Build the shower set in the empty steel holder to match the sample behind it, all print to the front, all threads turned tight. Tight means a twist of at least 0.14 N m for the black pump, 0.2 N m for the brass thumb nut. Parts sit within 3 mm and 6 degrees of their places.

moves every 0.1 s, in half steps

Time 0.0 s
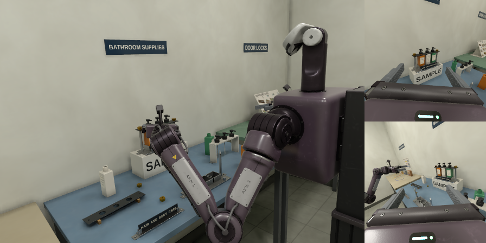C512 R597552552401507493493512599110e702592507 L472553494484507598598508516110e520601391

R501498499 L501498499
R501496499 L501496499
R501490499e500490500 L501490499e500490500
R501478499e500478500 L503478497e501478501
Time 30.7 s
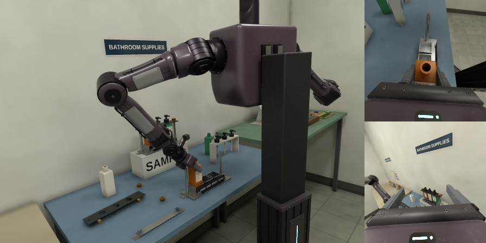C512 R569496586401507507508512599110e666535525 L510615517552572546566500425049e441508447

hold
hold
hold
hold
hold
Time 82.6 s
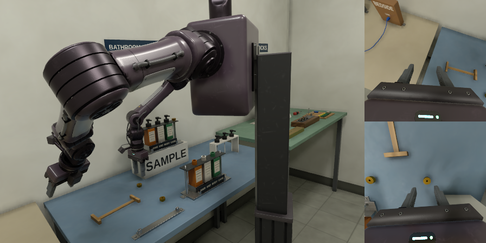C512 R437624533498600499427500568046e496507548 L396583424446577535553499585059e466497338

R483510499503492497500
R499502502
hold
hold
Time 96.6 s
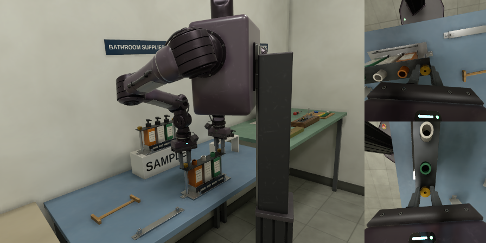C512 R543606547500600499429501570024e596484564 L496606505500600499410500457025e456510451

R501502498500588500500 L503502497499588498500e502470514
R501502498499608498500e492498507 L503502497500608500500e505474515
R501502498499612498500 L503502497502612499500e502490506
R503502497499610498500 L503502497499610498500e502502501
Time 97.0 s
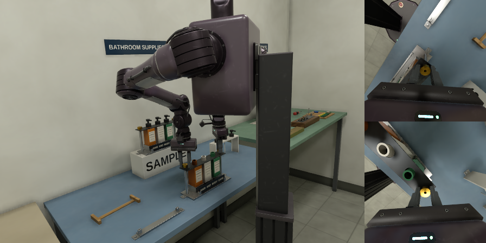C512 R543606547499600499500501600024e596484565 L496606505500600499406500534025e456505453

R503502495499612498500 L503502497499610498500e502502501
R503502495499612498500 L503502497499612498500e503500503
R503502495498612499500e493500504 L503502497501612498500e503502503
R503502495498612499500 L503502497501612498500e502508499
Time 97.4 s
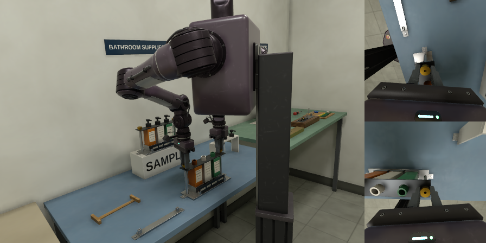C512 R543606547499600500567501574024e596484564 L496606505500600499453501588025e456505453

R502502493498610499500 L505502496499612498500e502502501
R502502493498610499500 L505502496500612500500e503500503
R500502494498612499500 L505502496499612498500e502506499
R500502494498612499500e488498508 L505502496499612498500e506502505
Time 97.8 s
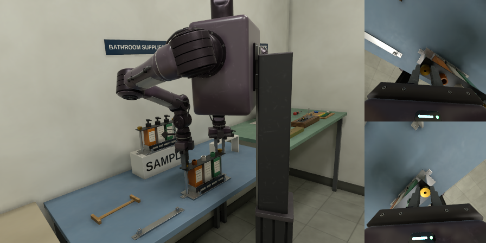C512 R543606548500600499600500490024e597485564 L496606505500600499543501590025e456505453

R500502494499612498500 L505502496499612498500e503498503
R500502494499612498500 L505500496499612498500e502504501
R498502494498612501500 L505500496499612498500e502502501
R498502494498612501500 L505500496499610498500e503496503
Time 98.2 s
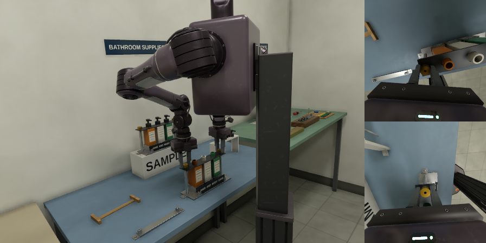C512 R543606547500600500559500419024e597485564 L496606505499600499596501528025e456505453

R498500494498610501500e490500507 L505500496499610498500e502502499
R498500494498610501500 L503500497499612498500e501508498
R496500495498612499500 L503500497499612498500e502500501
R496500495498612501500 L503500497499612498500e502500501
